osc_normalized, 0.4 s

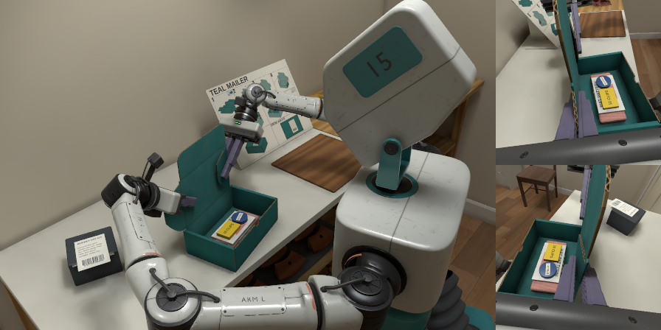R 547 -82 953, 0 79 -62, 100 0 0, 10. L 551 65 952, 0 -79 -61, -100 0 0, 3. Base. Camera -58 747 1606, 45 -72 -52, -86 -50 -5

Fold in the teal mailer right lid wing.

[0.003, 0.002, 0.000, -0.005, 0.000, 0.006, 0.89, -0.002, -0.001, 0.002, -0.005, 0.001, -0.003, 0.22, 0.000, 0.000, 0.000]
